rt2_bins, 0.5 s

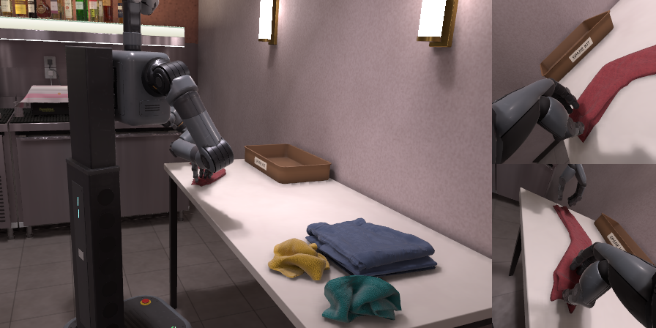R 360 17 829, 3 2 -100, 88 47 4, 41, tips 17 18 123, 26 75 124, 6 76 124, -15 76 121. L 510 267 865, 6 -3 -100, -88 47 -6, 28, tips 17 -25 124, 26 -69 125, 6 -69 124, -15 -69 121. Base. Camera -701 -1486 1367, 64 73 -25, 76 -65 4

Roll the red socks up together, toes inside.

0 127 128 127 128 128 128 116 128 124 128 128 132 128 128 133 128 128 132 128 120 128 161 126 124 80 181 128 128 128 128 128 128 128 128 128 128 128 128 128 128 128
